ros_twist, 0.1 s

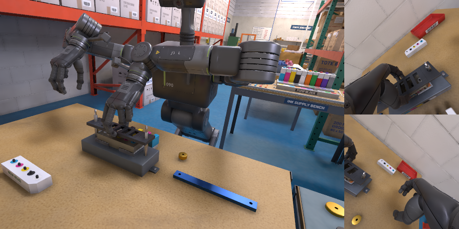R 454 -247 966, 0 0 -100, 100 -1 0, 48, tips 15 15 124, 24 78 125, 6 78 125, -10 40 66, -22 39 60. L 486 -12 899, 1 0 -100, -100 1 -1, 44, tips 15 -18 124, 24 -77 125, 6 -77 125, -9 -40 61, -20 -40 55. Base. Camera 884 333 1161, -84 -38 -38, -44 89 9

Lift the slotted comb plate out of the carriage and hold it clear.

right_twist: {linear: {x: 0.000, y: 0.000, z: 0.000}, angular: {x: 0.00, y: 0.00, z: 0.00}}
right_gripper: {position: 0.048}
right_thumb: {thumb_x: 0.000, thumb_y: 0.000, thumb_z: 0.000}
right_index: {index_x: 0.000, index_y: 0.000, index_z: 0.000}
right_middle: {middle_x: 0.000, middle_y: 0.000, middle_z: 0.000}
right_ring: {ring_x: 0.000, ring_y: 0.000, ring_z: 0.000}
right_little: {little_x: 0.000, little_y: 0.000, little_z: 0.000}
left_twist: {linear: {x: -0.003, y: 0.002, z: 0.063}, angular: {x: 0.00, y: 0.00, z: 0.00}}
left_gripper: {position: 0.029}
left_thumb: {thumb_x: 0.000, thumb_y: 0.000, thumb_z: 0.000}
left_index: {index_x: 0.000, index_y: 0.000, index_z: 0.000}
left_middle: {middle_x: 0.000, middle_y: 0.000, middle_z: 0.000}
left_ring: {ring_x: 0.000, ring_y: 0.000, ring_z: 0.000}
left_little: {little_x: -0.005, little_y: 0.002, little_z: -0.016}
cmd_vel: {linear: {x: 0.000, y: 0.000}, angular: {z: 0.00}}
